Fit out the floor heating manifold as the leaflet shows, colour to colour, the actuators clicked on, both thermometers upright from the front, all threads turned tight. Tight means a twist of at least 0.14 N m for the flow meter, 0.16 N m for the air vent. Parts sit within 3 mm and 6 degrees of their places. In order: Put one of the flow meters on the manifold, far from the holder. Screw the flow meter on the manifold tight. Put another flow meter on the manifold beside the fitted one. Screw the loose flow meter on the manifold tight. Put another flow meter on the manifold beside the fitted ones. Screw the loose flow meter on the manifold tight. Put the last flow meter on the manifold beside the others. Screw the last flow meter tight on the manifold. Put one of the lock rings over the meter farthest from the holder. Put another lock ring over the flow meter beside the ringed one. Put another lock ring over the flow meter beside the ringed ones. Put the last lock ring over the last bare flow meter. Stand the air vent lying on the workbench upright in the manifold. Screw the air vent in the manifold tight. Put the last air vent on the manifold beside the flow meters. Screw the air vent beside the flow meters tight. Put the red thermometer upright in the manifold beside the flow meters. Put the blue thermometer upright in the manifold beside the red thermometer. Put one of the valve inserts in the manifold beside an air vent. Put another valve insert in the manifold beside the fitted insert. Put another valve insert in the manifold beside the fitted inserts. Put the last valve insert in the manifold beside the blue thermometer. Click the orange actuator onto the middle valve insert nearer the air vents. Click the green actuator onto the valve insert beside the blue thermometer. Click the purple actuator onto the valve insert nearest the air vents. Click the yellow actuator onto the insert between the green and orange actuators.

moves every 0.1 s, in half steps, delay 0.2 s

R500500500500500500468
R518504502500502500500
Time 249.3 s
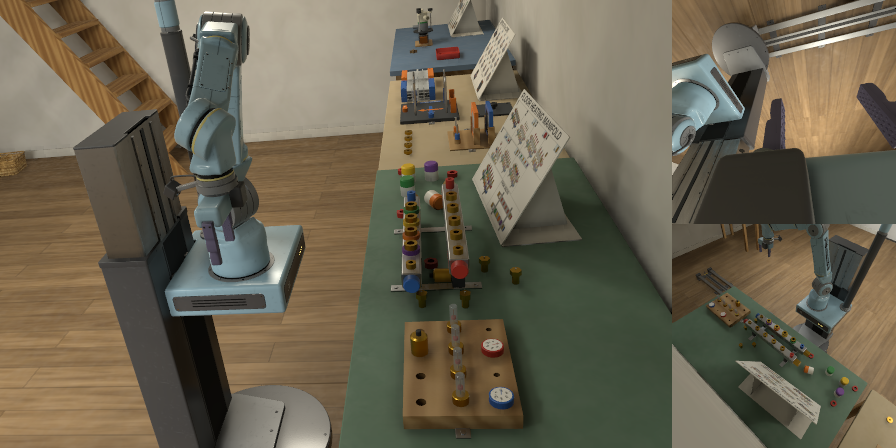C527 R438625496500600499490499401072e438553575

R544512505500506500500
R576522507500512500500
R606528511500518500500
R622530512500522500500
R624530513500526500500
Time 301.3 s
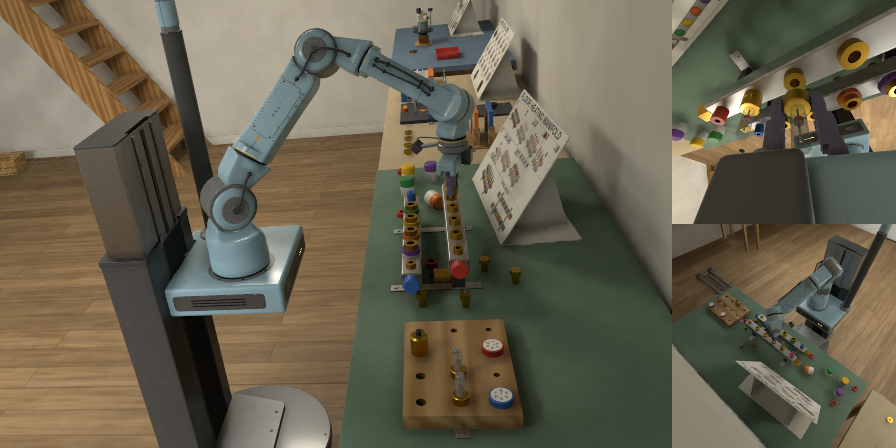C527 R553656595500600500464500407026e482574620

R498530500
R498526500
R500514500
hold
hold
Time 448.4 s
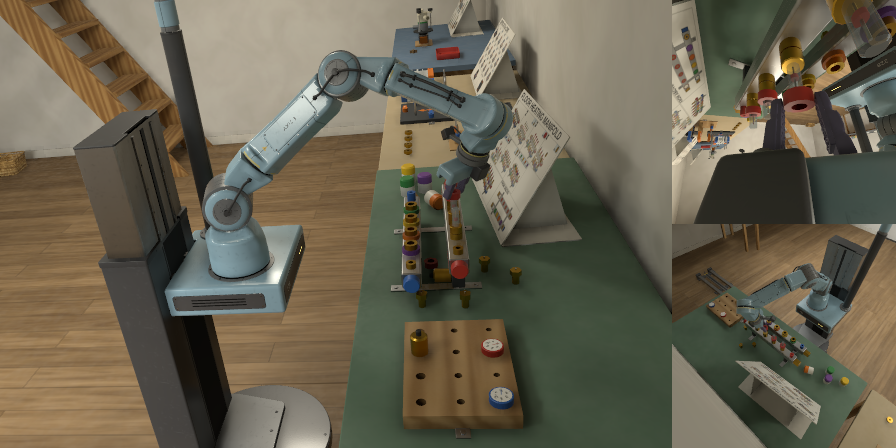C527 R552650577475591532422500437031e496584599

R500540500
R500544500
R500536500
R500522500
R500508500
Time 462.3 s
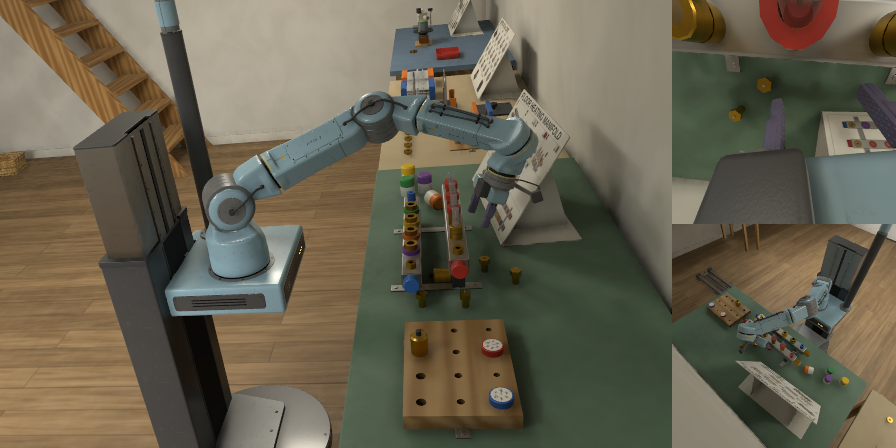C527 R565672571461592493483500599072e512614615

R486528499498500510500
R494512499
hold
hold
hold
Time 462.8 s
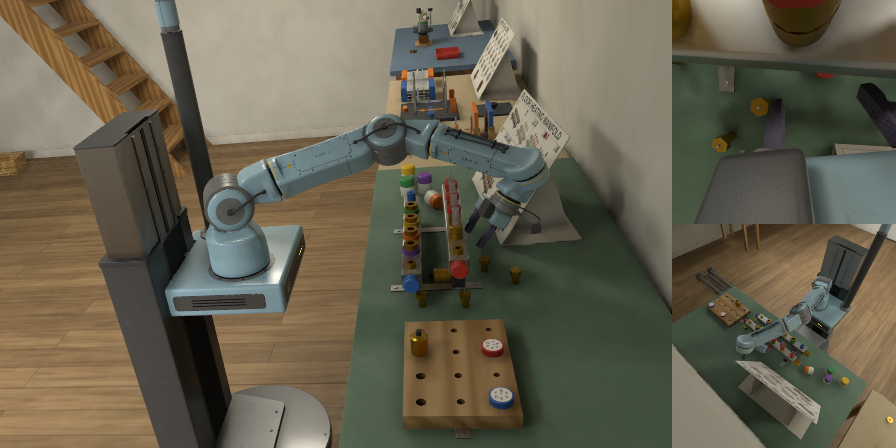C527 R562682571446584491483500599072e517627610

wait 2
R497502504501502506500
R495506505500504510500
R495508505498504510500
R493508505499502506500
R488516500
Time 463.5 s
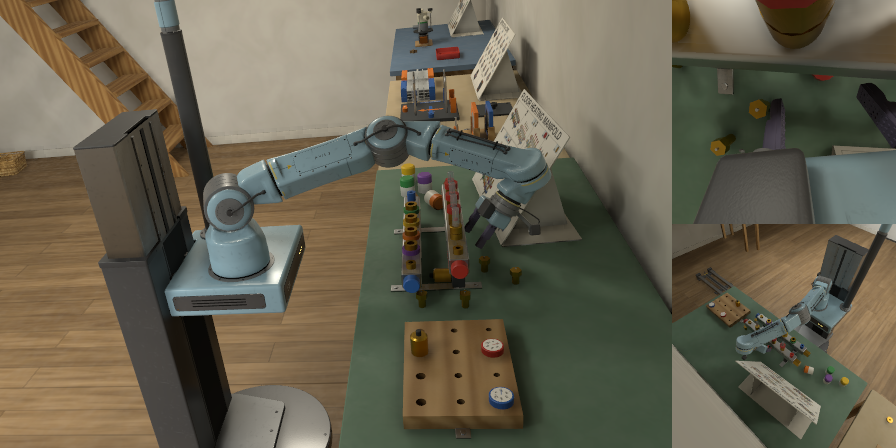C527 R561682571443582491485500599072e517628609

R482524496
R478528496
R476530495
R480526496
R484518497
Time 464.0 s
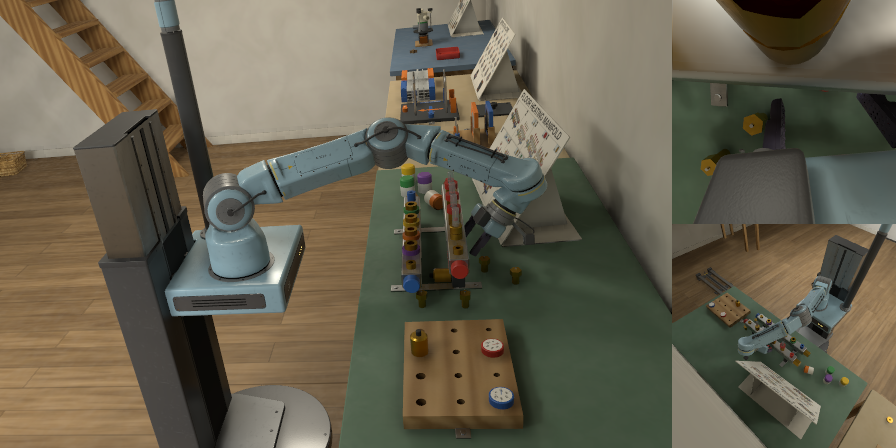C527 R557687571441580492486500599072e517630612

R491510502
R497504505500500500460
R499500504500500500460
R500500502500500500460
R500500500500500500460
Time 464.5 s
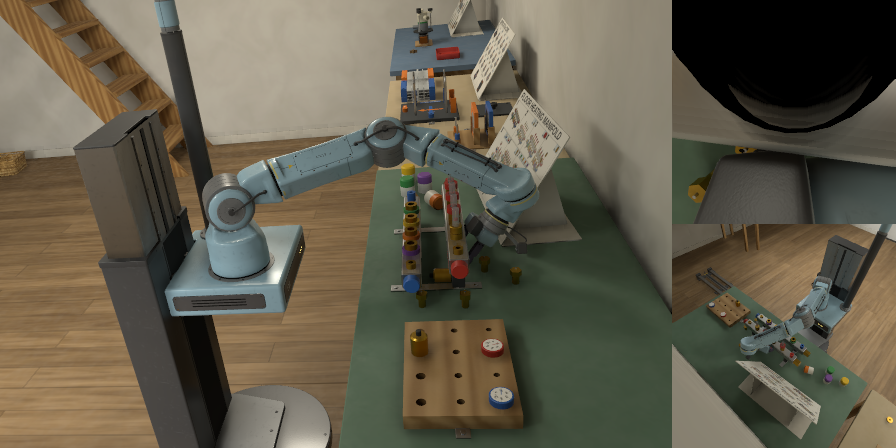C527 R554692571441580492486500599071e517630615

R500500500500500500460
R500500500500500500465
hold
hold
hold
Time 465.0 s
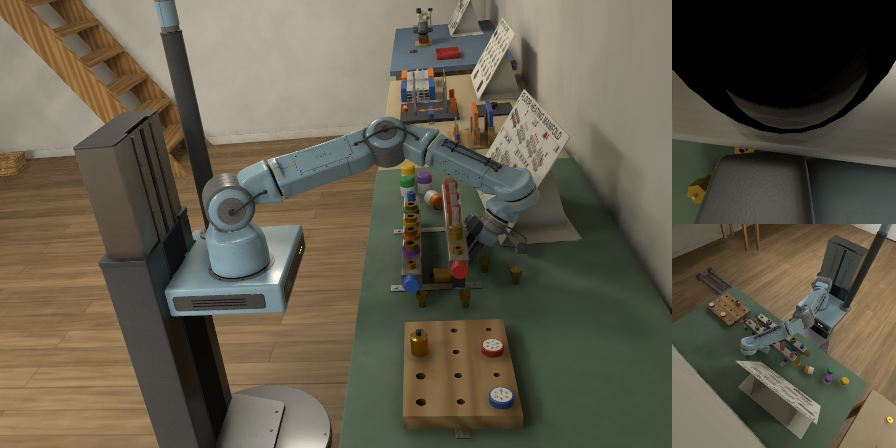C527 R554692571441580492486500599031e517630615

hold
R512486502
R524470505
R531458506
R536452501500496500500
R540454471503482496500
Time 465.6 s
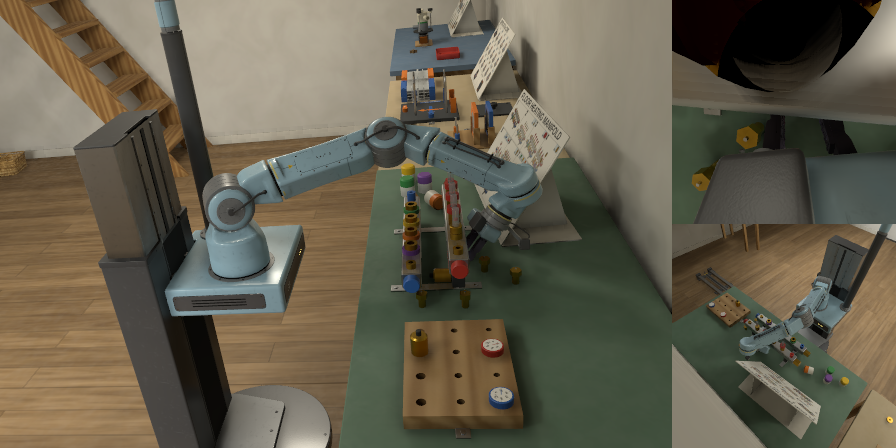C527 R557689572441580492486500599030e517630613

R542464435504466493500
R537478399504444493500
R532494382502428492500
R527504375501420494500e499492485
R524510380496422497500
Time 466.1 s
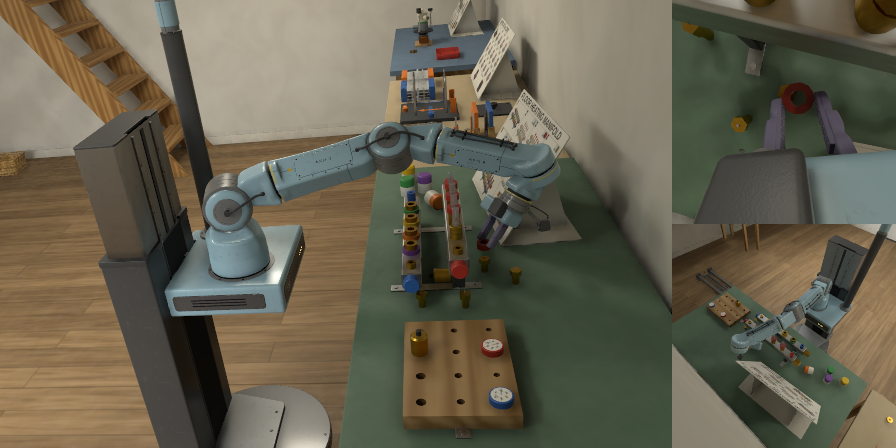C527 R567678560448583479461499592030e518629599

R521522388494430501500
R517532393493438503500
R512542421493456503500
R506542462496476501500
R502530488498490502500
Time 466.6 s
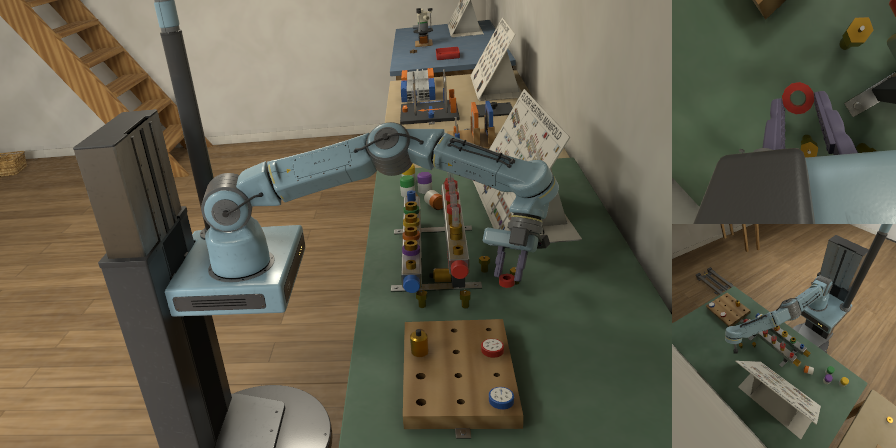C527 R573682527473582449412500547030e518628594

R500514498
hold
hold
R500508500
R500516500
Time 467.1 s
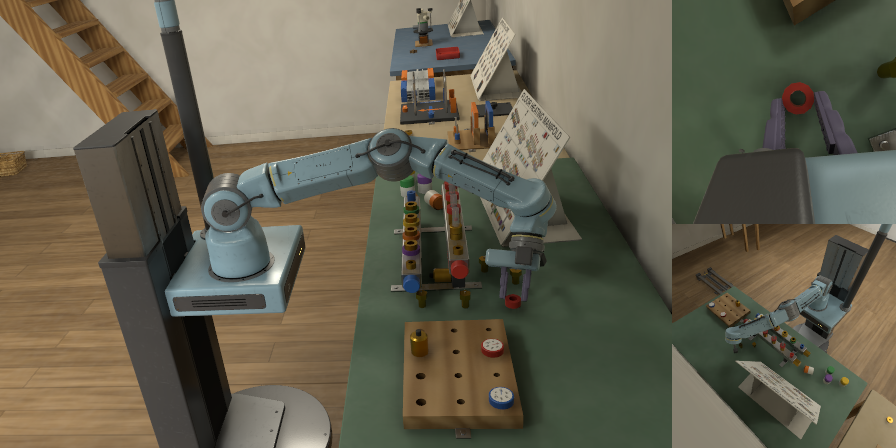C527 R574688522477580445407500537030e518630593

R500520500
R500516500
R498510500
hold
R500508500500500498500
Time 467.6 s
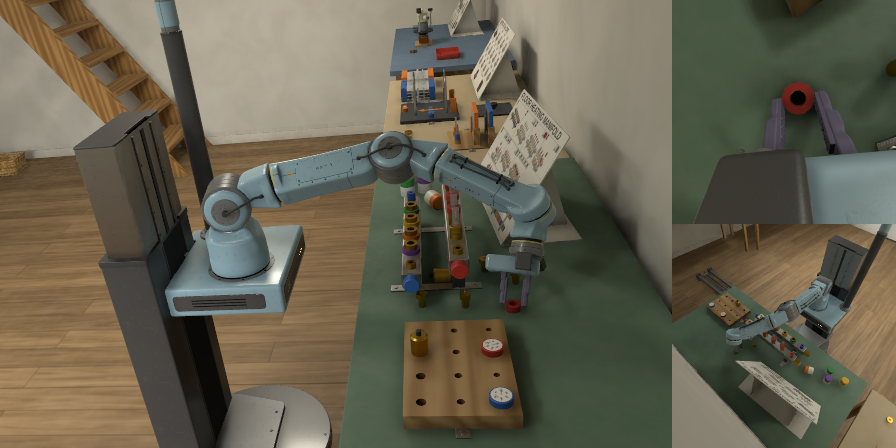C527 R574691522477580445407499537030e519632593

hold
hold
R500508500500500500510
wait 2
R500500500
hold
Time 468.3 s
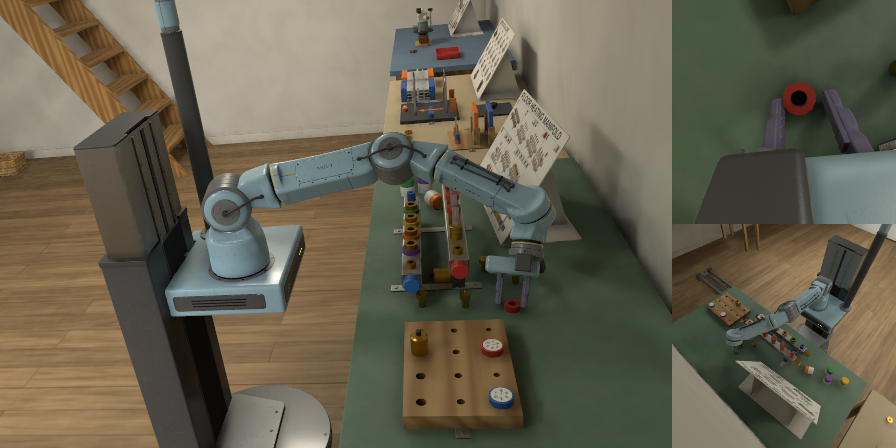C527 R574692522477580444407499537041e519633593

R502498498
R505494497
R505482497
R502474500502498500500
R502472502513486505500
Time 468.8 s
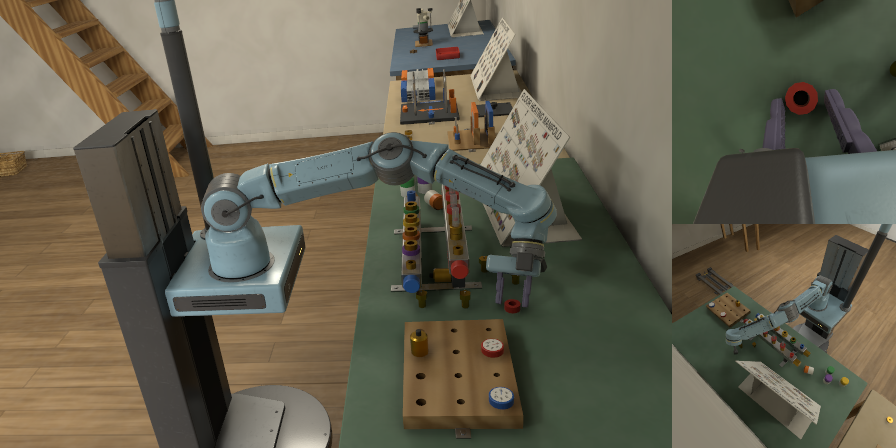C527 R574691522477580444407500537041e519633592

R502476502527470509503
R501476504540452512500
R502476509551438512500
R502474509553430509500
R500474510553426502500
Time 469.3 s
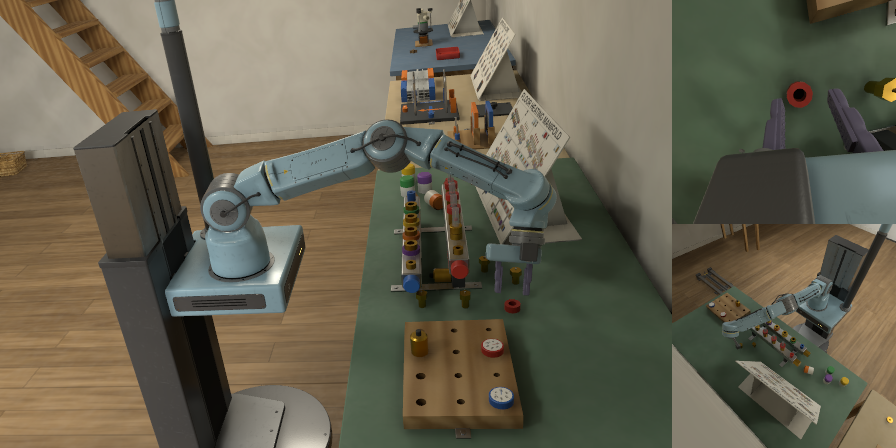C527 R575684523485590459401487508044e516623587

R496482511547428497500
R493492513542432494500
R496510509528456493500
R499524504515478495500
R500520502
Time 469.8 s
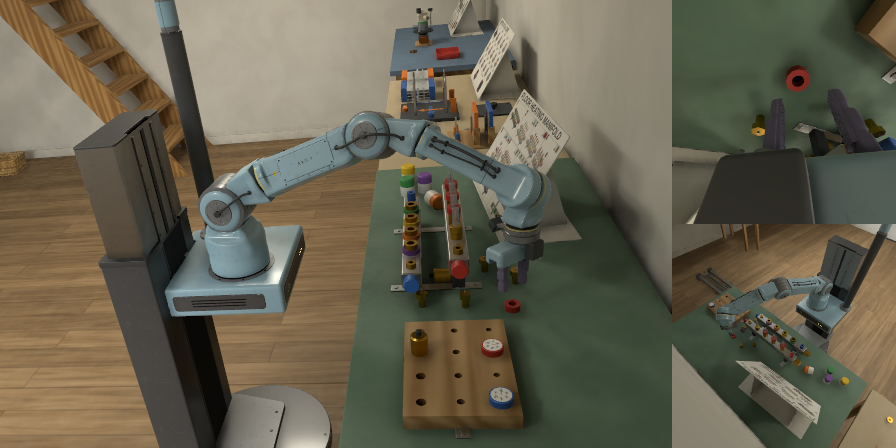C527 R574680526499600496419497442044e508610570

hold
hold
hold
hold
hold
hold
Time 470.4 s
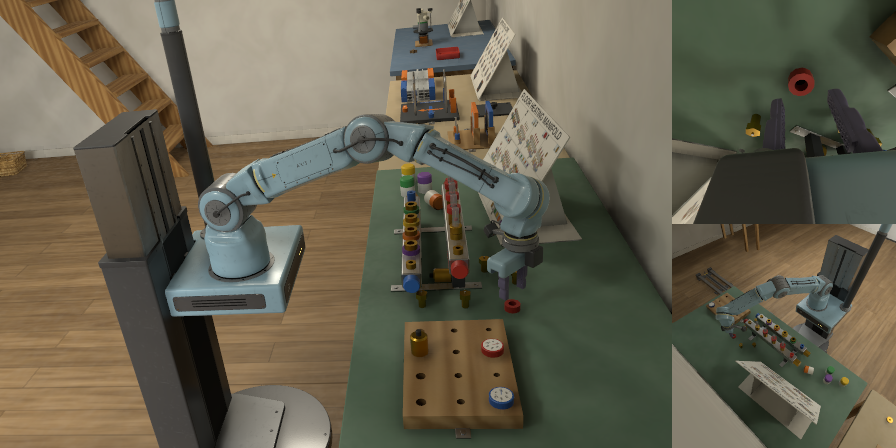C527 R574683526500600500422500438044e507610567

R498510498
R496522497
R498532500
R500536500
R498534500
R498526498
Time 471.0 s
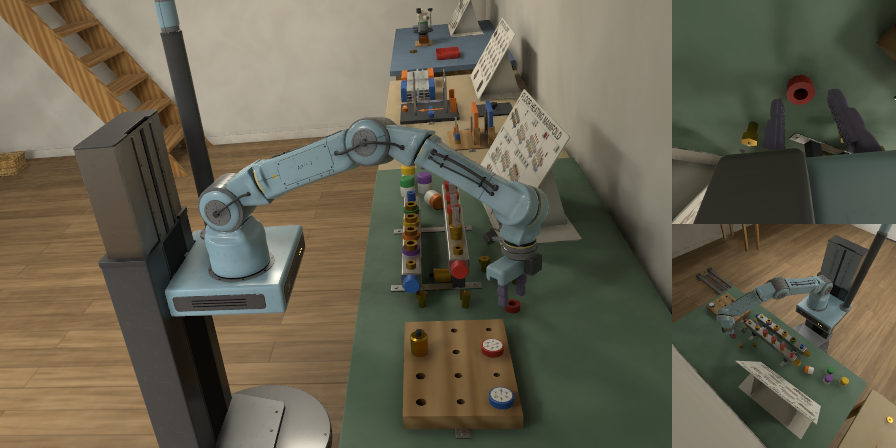C527 R573689526500600500422500438044e508612566

R498514498
R498506498500500500460
R496500499500500500460
R498500500500500500460
R500500500500500502465
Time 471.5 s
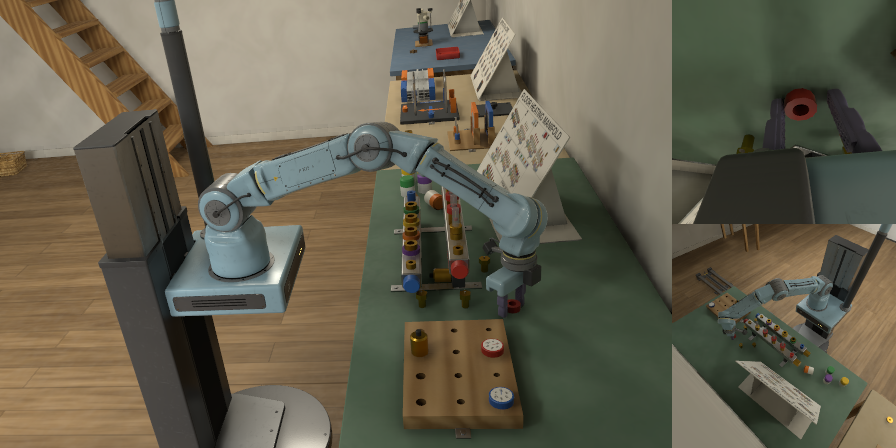C527 R573693525500600500422500438040e509614566

hold
hold
hold
hold
R500486500
R500470500
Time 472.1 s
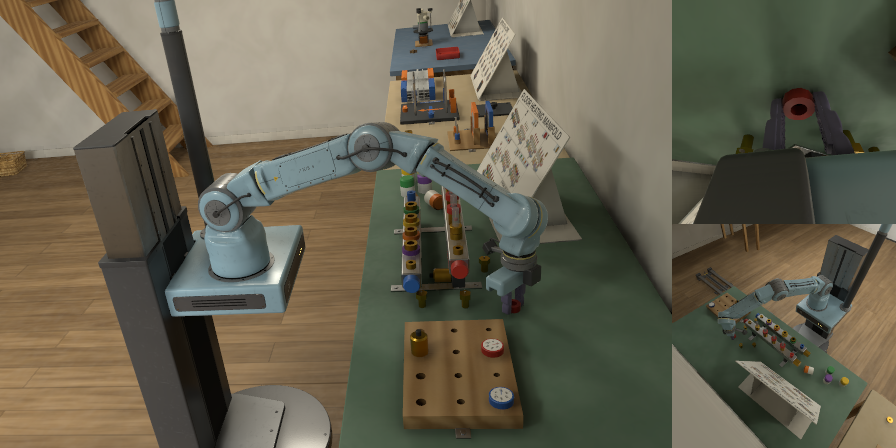C527 R573693525500600500422500438029e509615566

R497454504500498498500
R494446509500496500500
R485426524500492500500
R478412536500490500500
R470406549500488500500
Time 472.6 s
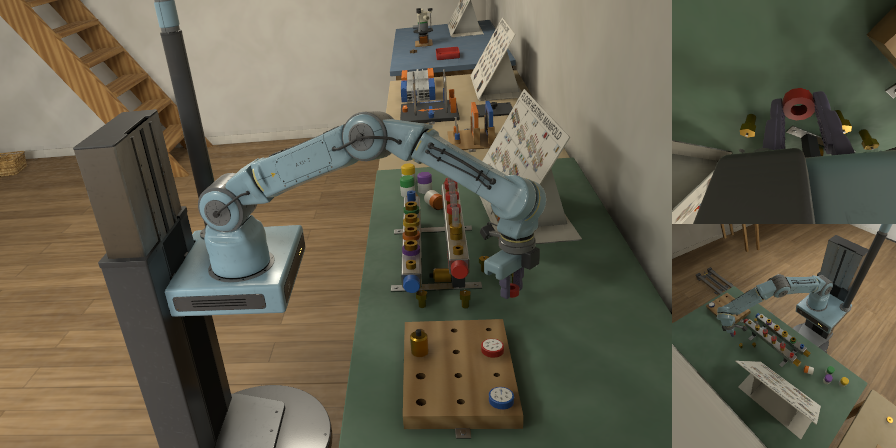C527 R572682527500600500423500436029e507609567

R464410556500484502500
R459412563500484502500
R456416567500484500500
R453420570500484500500
R450426574500486502500
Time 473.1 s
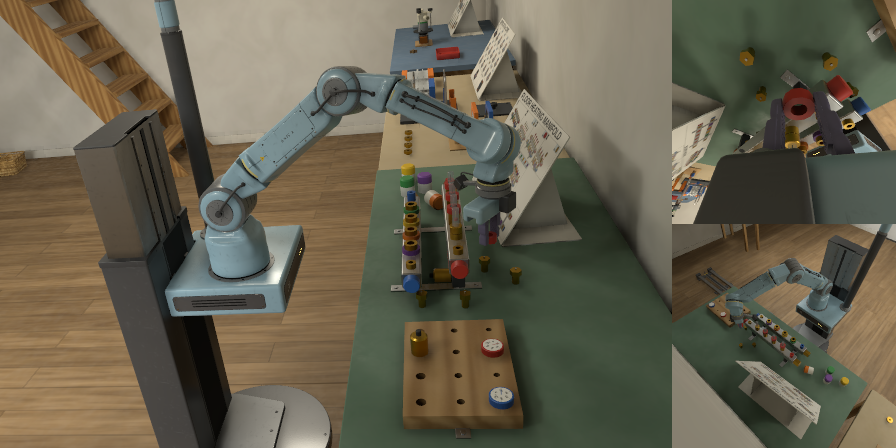C527 R562658542500600500432500426029e495586578

R452442574502488502500
R454460568502490502500
R469492545e472474529
R485518522500498500500
R499520506
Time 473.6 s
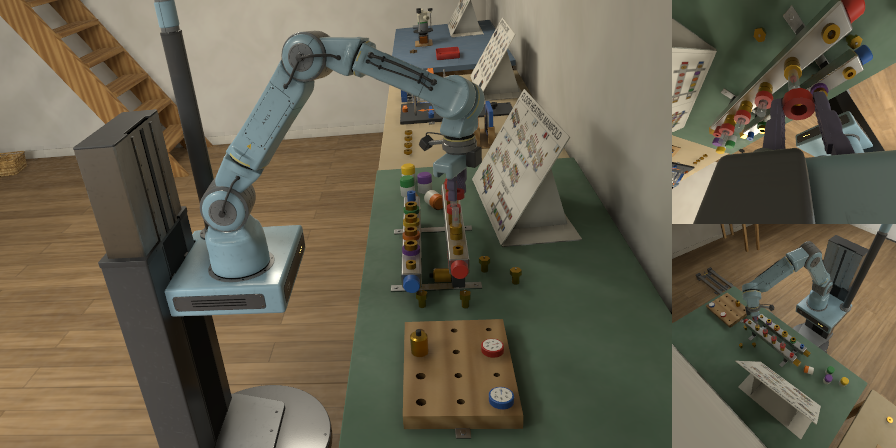C527 R550642560500600500441500419029e479569589

hold
hold
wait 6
R501504496
R504510493
R506512493
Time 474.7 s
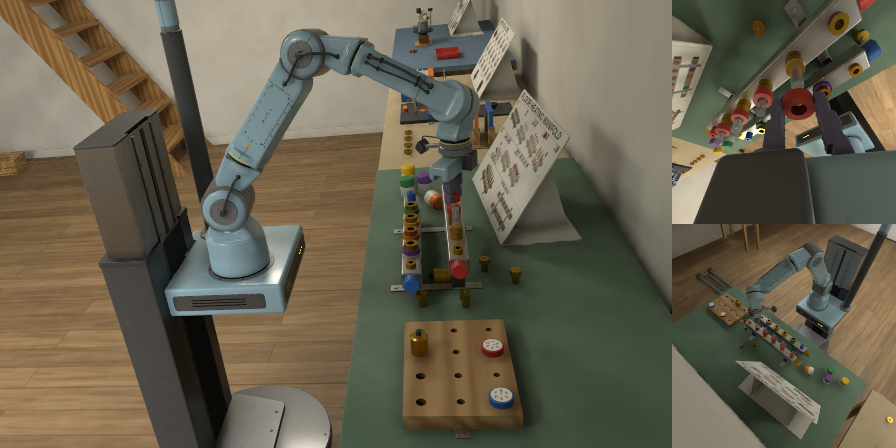C527 R549645562500600500441500419029e478568591

R503514496
R500518498
R500522500
R500514500
hold
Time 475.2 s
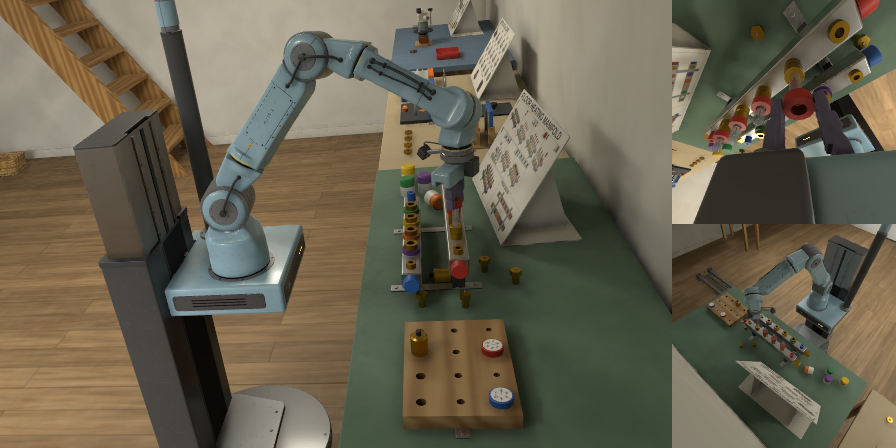C527 R549649560500600500441500419029e480569591

R500500500
hold
R500504500
R500520500
R500538500
R500544500
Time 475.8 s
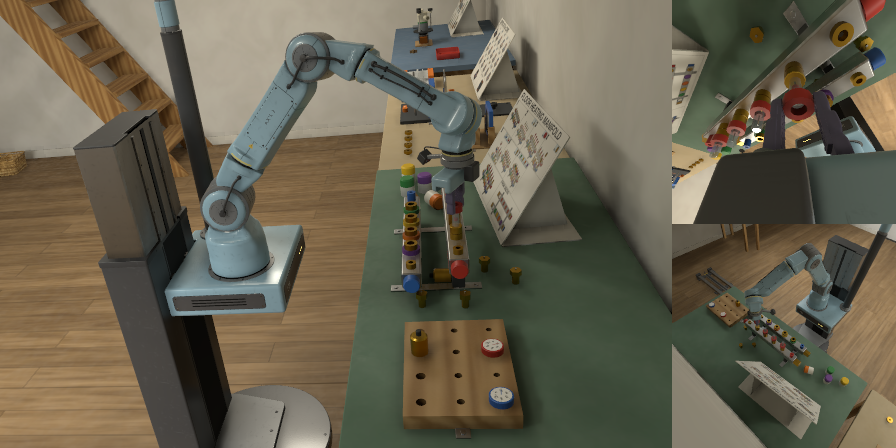C527 R550651560500600500441500419029e481570591

R498538500
R498520500
hold
R500502500
hold
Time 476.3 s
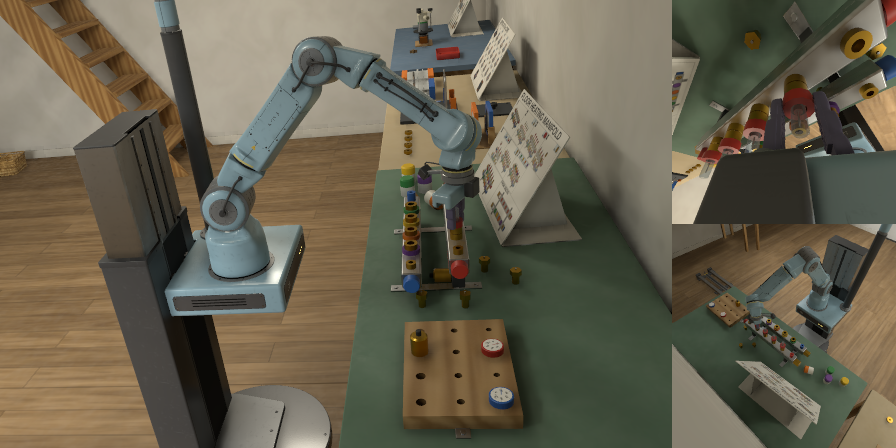C527 R550660560500600500441500419029e484572590

R500502500500500502510
hold
R500502500500500500500
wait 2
R502500502
R503498505
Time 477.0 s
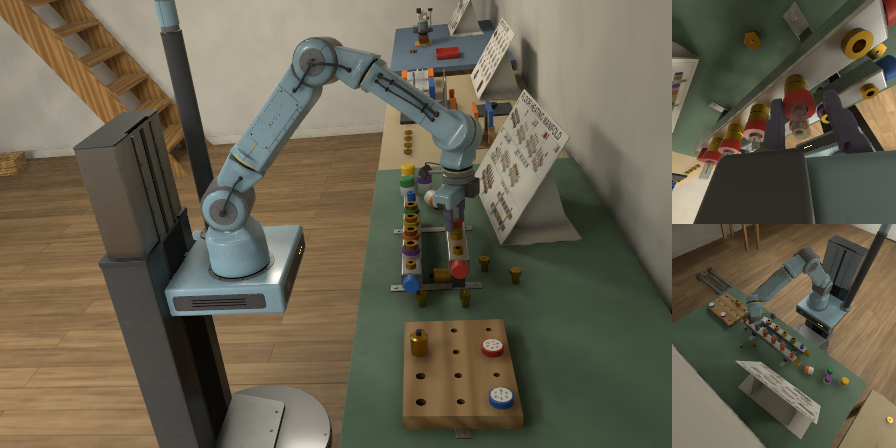C527 R550660561500600500441500419039e484572590

R504482503
R502464500500504500500
R500454500500526498500
R498448500498552498504
R495446495499576496500
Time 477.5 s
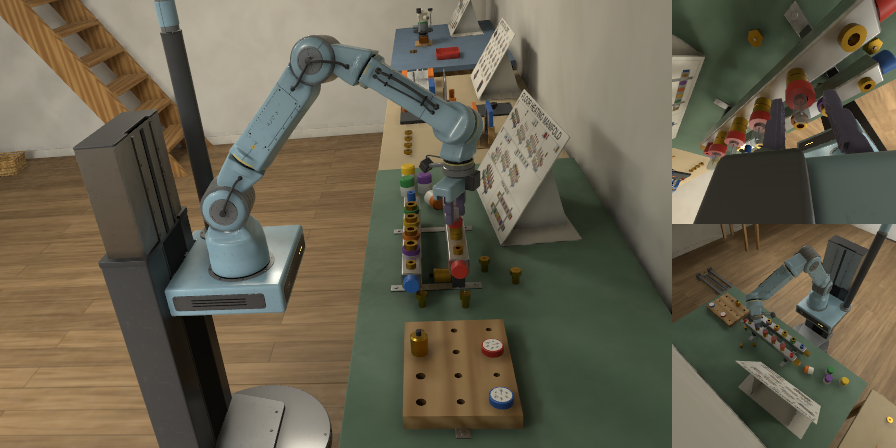C527 R550655561500600500438500422039e483572591

R489444492501594494500
R482454488503600495500
R473468482503602495500
R468492477503606495500
R468514477506604493500
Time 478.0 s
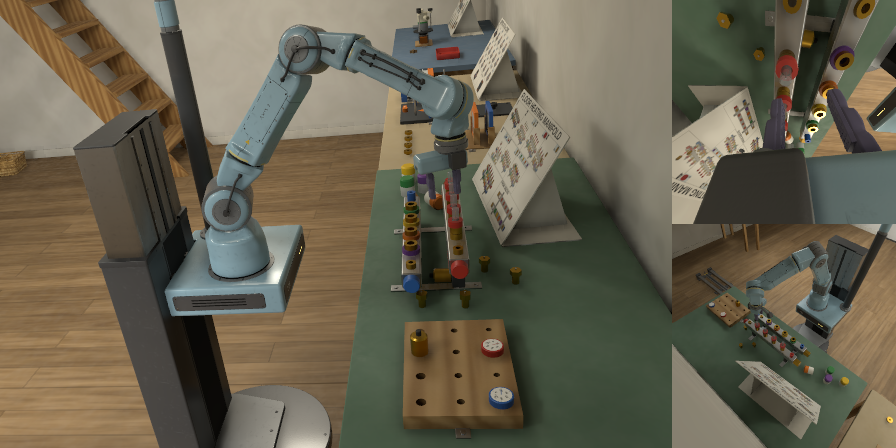C527 R547641559505600499401505491043e477567596

R473532480506604493500
R473540480507606493500e514512531
R477548483509604494500
R480554486510600492500
R480572486508590491500
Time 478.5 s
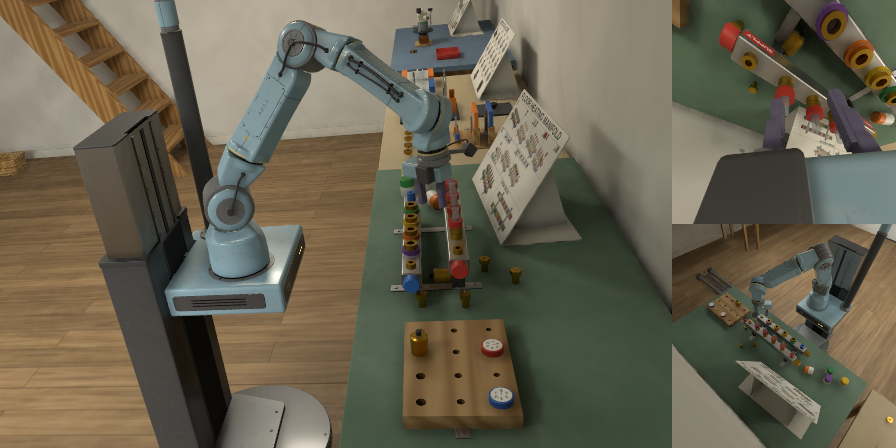C527 R539648553510599498440508579043e476567603

R482590486507574493500
R490600490505540497500
R493602493502514500500
R501582496
R504554501
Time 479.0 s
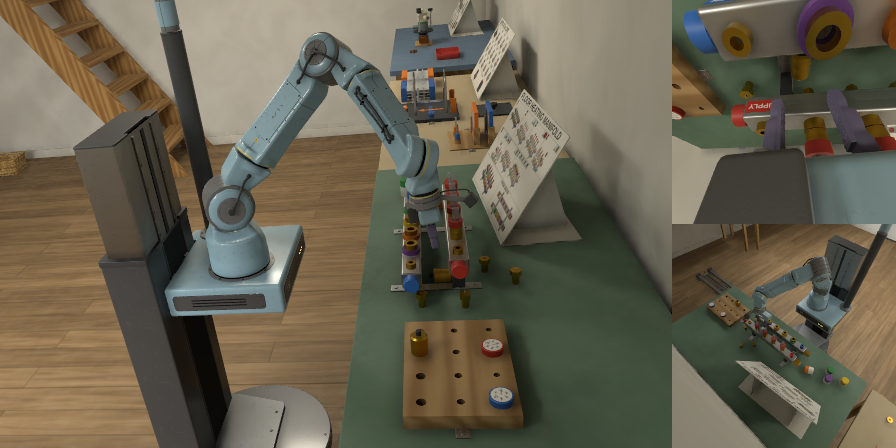C527 R535671550514599497500503600043e487576608

R504524503
R502506500
hold
R500500500
hold
hold
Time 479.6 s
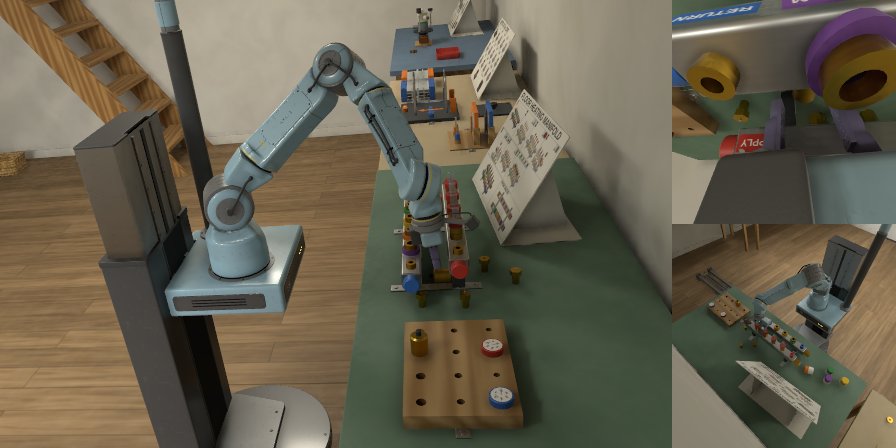C527 R535681550514599497499503600043e493582606

hold
R501504504
R504508509
R504510509500498498500
R503510505
R504514501500500500500
R506522499
R506524499
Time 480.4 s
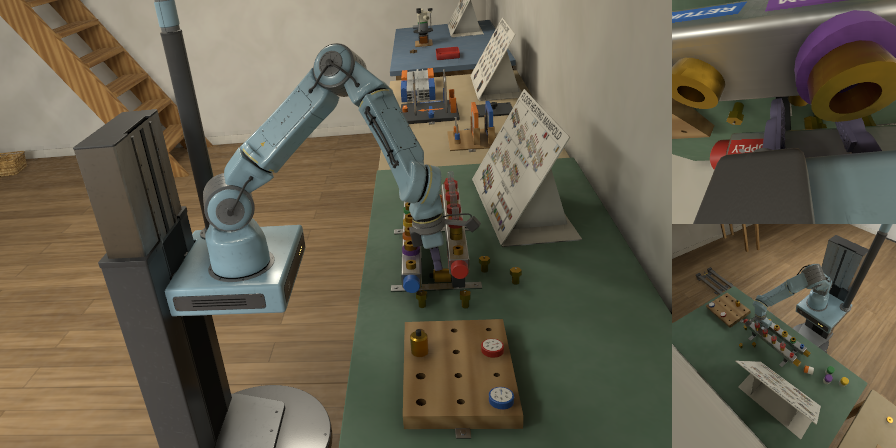C527 R536683551515599497499503600043e494582606

R504524499
R506524499
R506520499
hold
R505508503500500500460
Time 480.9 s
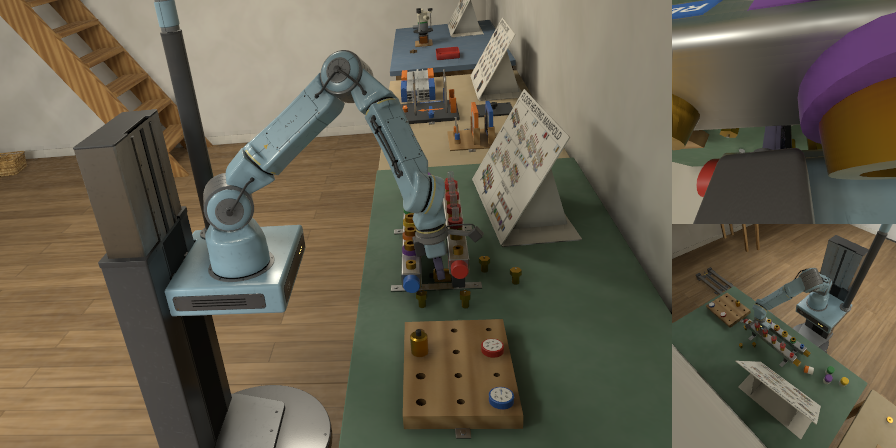C527 R538689551514599497499503600043e497586605

R504506503502498502460
R504504503502498502460
R504502501500498502465
hold
hold
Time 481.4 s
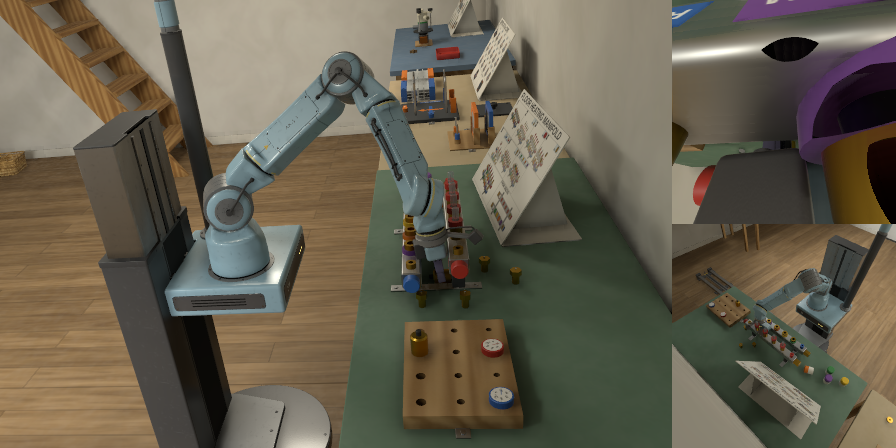C527 R538690551515599497500503600033e498587605

R504502499
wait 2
R499488496499492506500
R491476494498484508500
R489464494498480510500
R489462496500480512500
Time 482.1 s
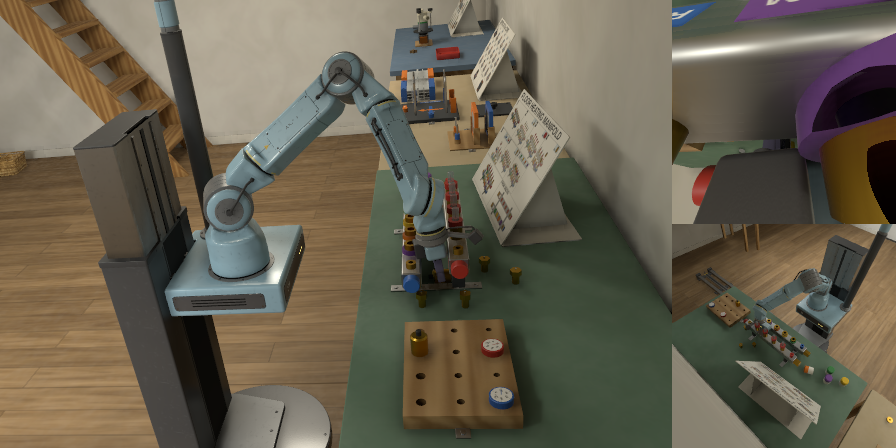C527 R537690551514599497498503600031e498587605

R492464500500484510500
R493466503501486506500
R493466505
R492464500500496500500
R492464500502496500500
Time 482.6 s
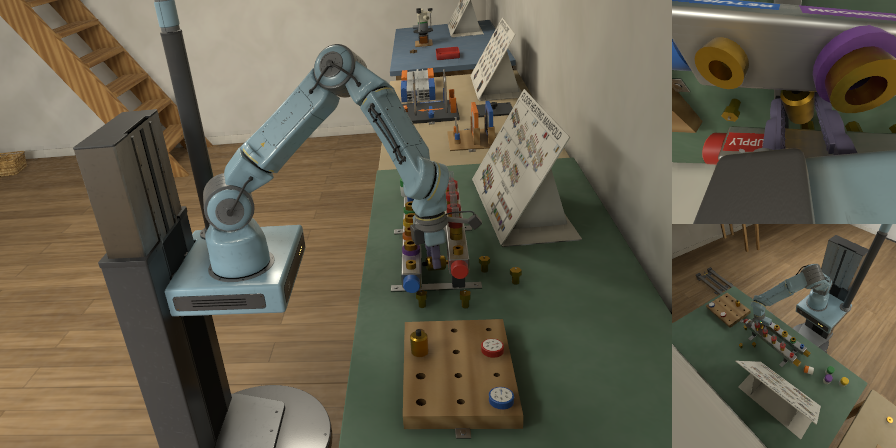C527 R535680551506600498481503598030e493582605

R490458500
R490456498503502496500
R495468495502504498500
R495468493504506501500
R498466491504510501500
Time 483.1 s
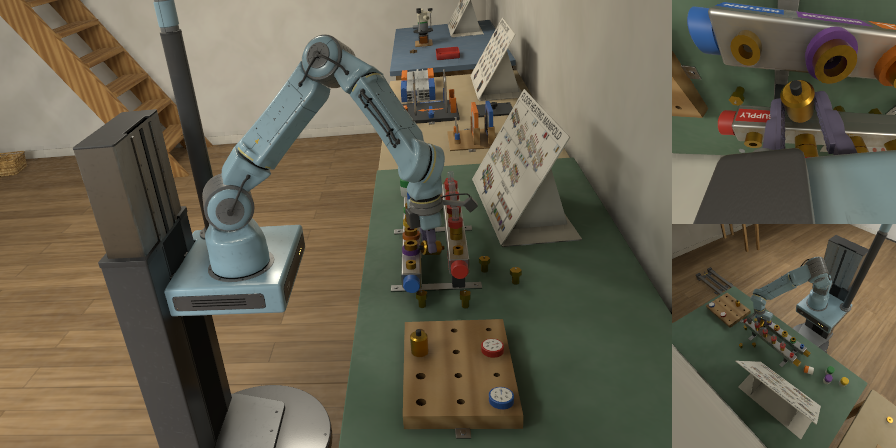C527 R533670551507600499479502598030e488576606

R500466492506514501500
R501470496506514501500
R500482498504508501500
hold
hold
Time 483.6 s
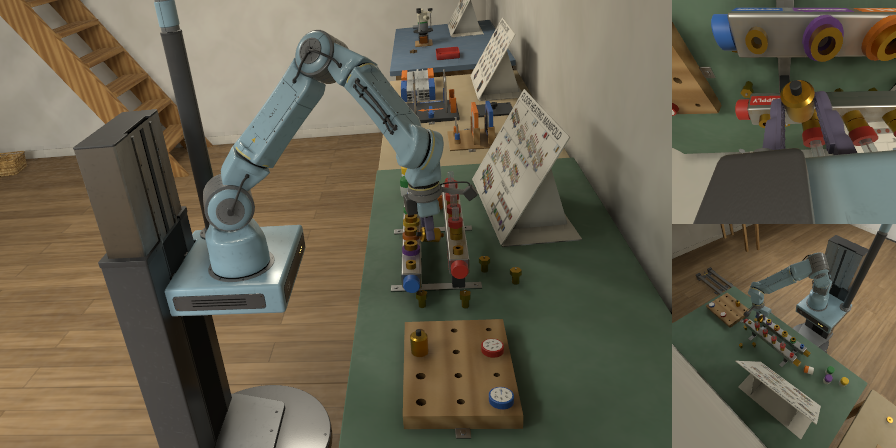C527 R532661549506600503489498599030e485573604

hold
R500496500
R498490498
R492482490
R480478480500496498500
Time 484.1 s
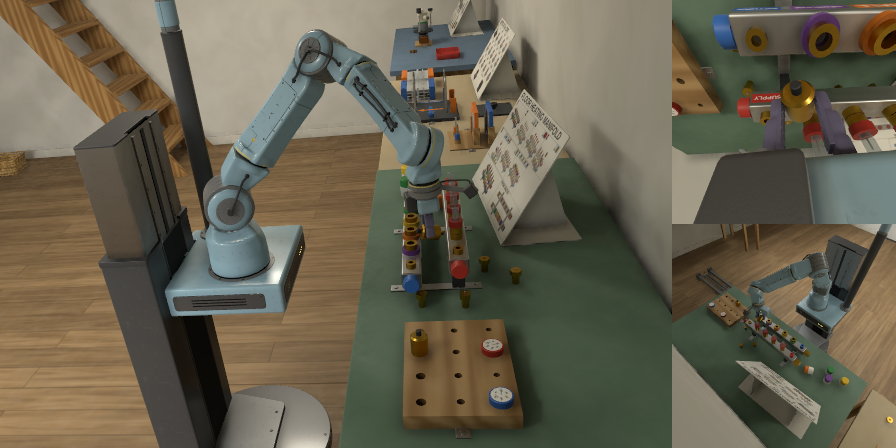C527 R532660549506600504490497599030e485573604

R456490454499492496500
R434508432499488496500
R422526419499482494500
R420540419497478493500
R422556421497478493500
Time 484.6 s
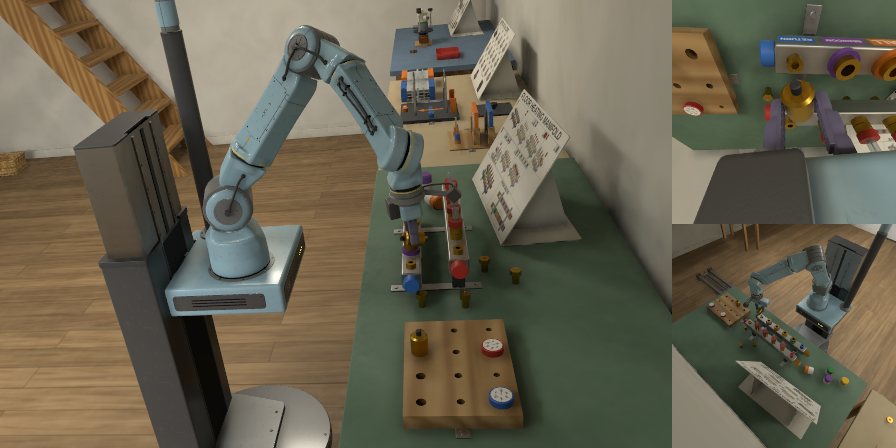C527 R521659537509600504482498598030e480569597

R427568426497480493500
R439580439497482493500
R452586454497484495500
R473572474498490498500
R490550490
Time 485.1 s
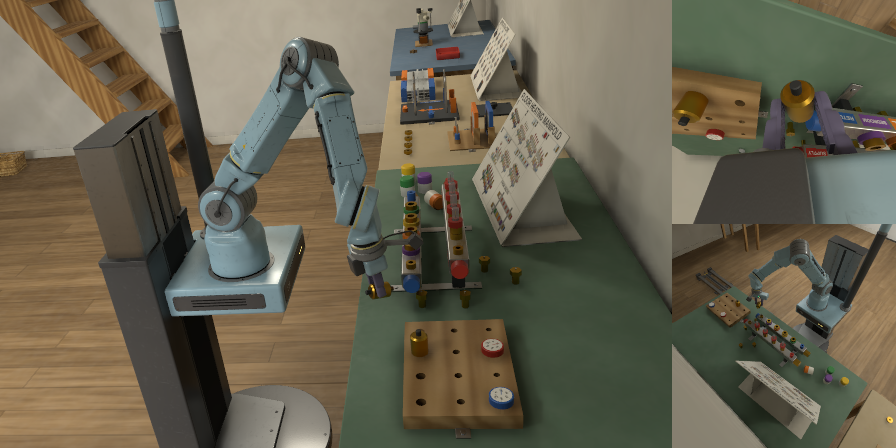C527 R502677518514599503464502593030e479571576

R498526500
R500508500
hold
hold
R500508500
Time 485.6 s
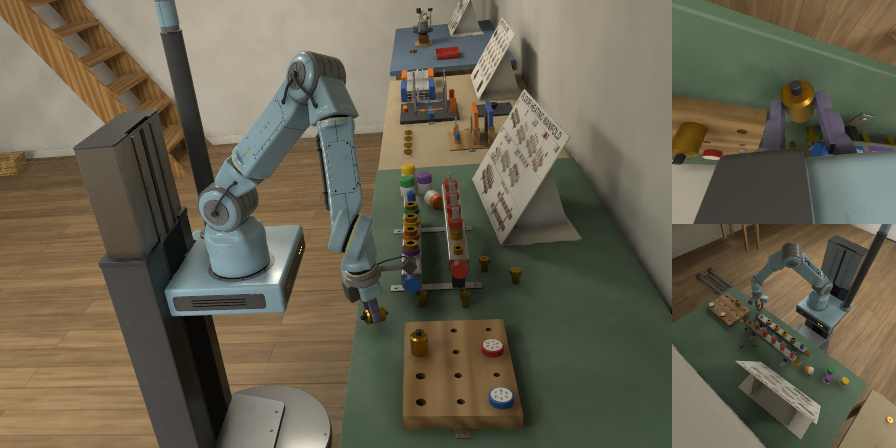C527 R499687515515599503461503592030e482576567

R500514500
R502518500
R500514502
R500508500
R500508500498500500500
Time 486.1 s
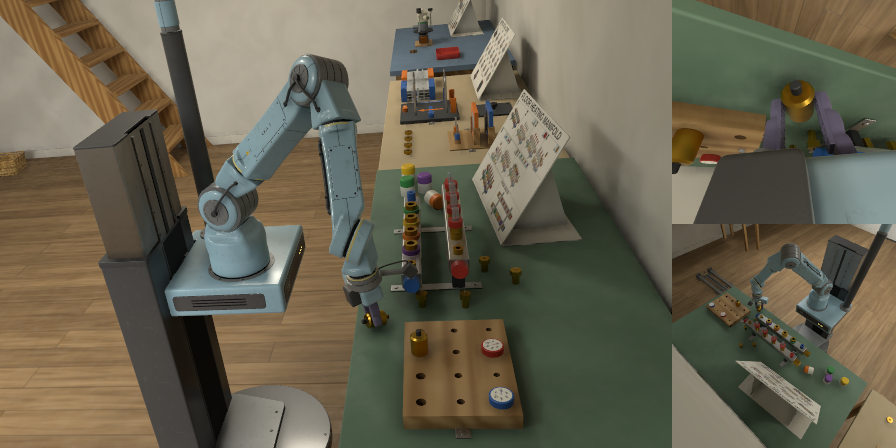C527 R500690515515599503461503592030e483578566

hold
hold
R500508500500500502510
hold
hold
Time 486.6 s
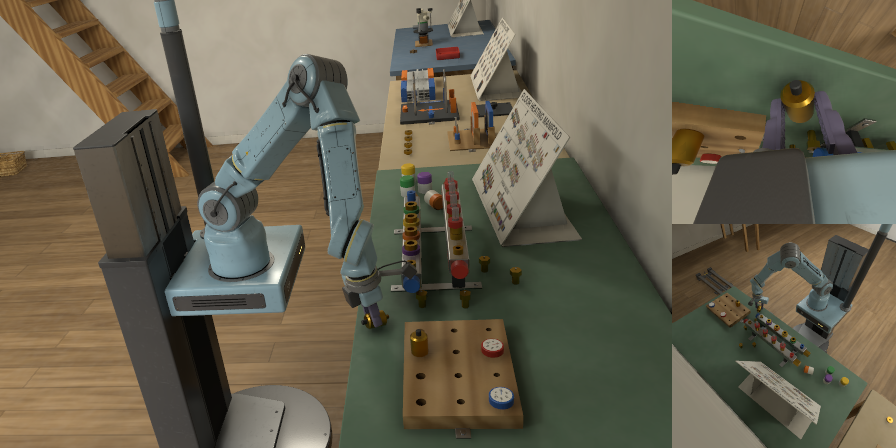C527 R499690515516599503461503592030e482577565

hold
R500498500
R500496498
R503492495
R503476496
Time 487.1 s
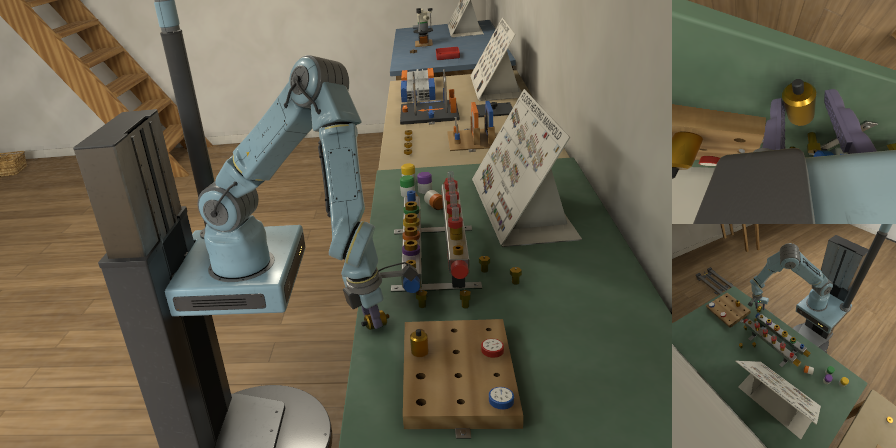C527 R500691515515599503461503592041e483578565

R500462498498494500500
R498464500496470499500
R500474502492444500503
R500478502487418502500
R499480504485402503500
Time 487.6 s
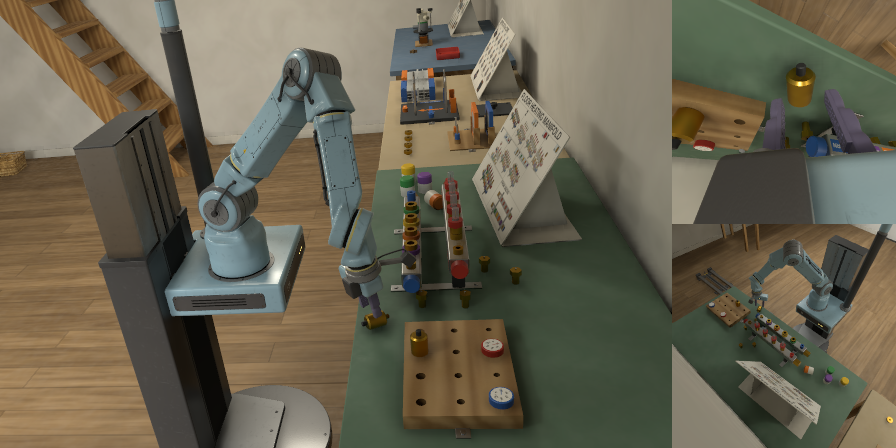C527 R500683515515599503447505584041e480574567

R497482504487398502500
R497482505487394502500
R496484507487392502500
R498486512489396504500
R497490514491394504500
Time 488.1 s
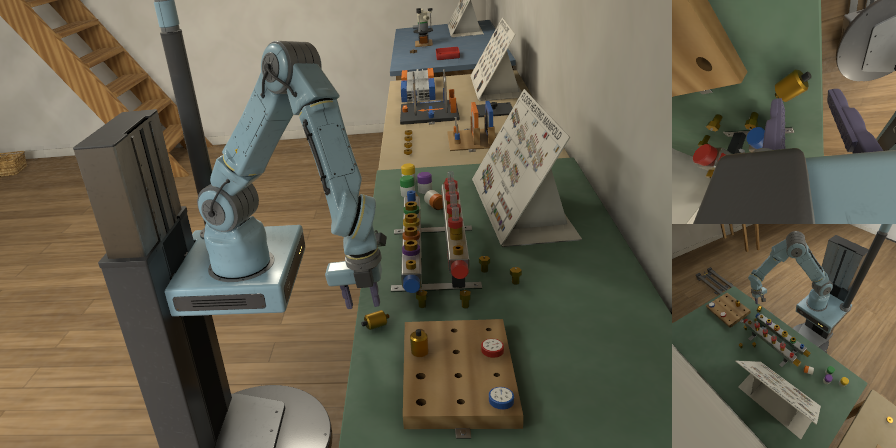C527 R499678516510599502401510505044e470569565

R497492514491394502500
R495496515493394503500
R494500517493394503500
R494504517495392503500
R494508517495394503500
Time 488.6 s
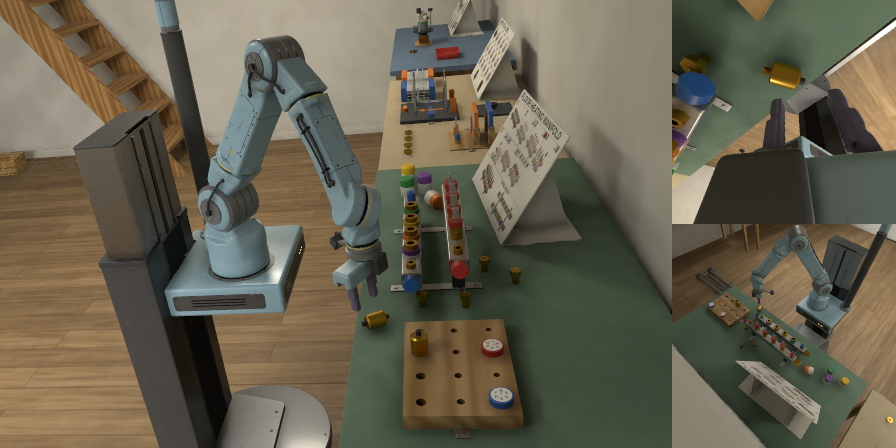C527 R498676520505600501444504417044e463565563

R494514517495400503500
R495518515497408504500
R496526507500438502500
R500528502500470500500
R500518500500490500500
